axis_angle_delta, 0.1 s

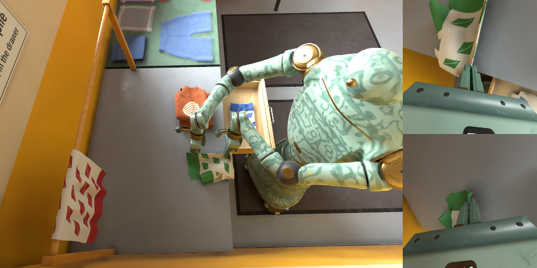R 598 -179 843, 31 31 -90, -34 -84 -41, 3. L 450 -120 841, 37 29 -88, -33 -85 -42, 3. Base. Camera 695 180 1896, -15 -38 -91, -92 39 -1

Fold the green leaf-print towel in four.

right position: -0.3 -1.0 -0.3; rotation: -0.83 0.56 0.00 1.8; gripper: 0.0
left position: -0.4 -0.9 -0.3; rotation: -0.94 0.33 0.00 1.6; gripper: 0.0
base: 0.0 0.0 0.0
